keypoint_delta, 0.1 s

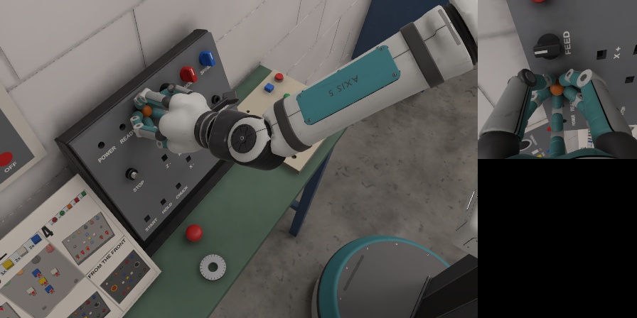R -146 535 461, -75 38 54, -38 42 -82, 20, tips 0 -18 146, 17 -6 146, 10 15 147, -10 14 146, -17 -5 146. Base. Camera 831, 3 83 56, 100 -4 0

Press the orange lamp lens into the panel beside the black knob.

R500500500501498505498503497t500497500i503499500m502502500r499502500l498499500 B500500500
